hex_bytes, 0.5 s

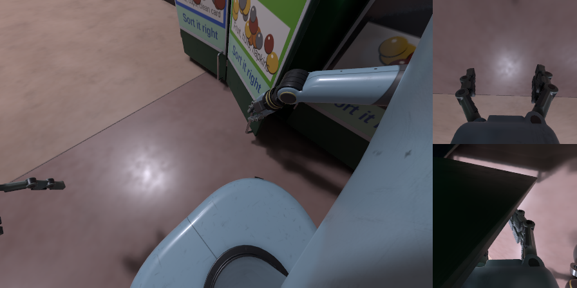R 147 461 400, -23 89 39, 41 45 -79, 16. L -427 366 41, 0 100 0, -73 0 -68, 104. Camera 671, 0 87 49, 100 0 0

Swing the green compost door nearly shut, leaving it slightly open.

9A785F7C77FD79171DFFF8007FF800800800800000
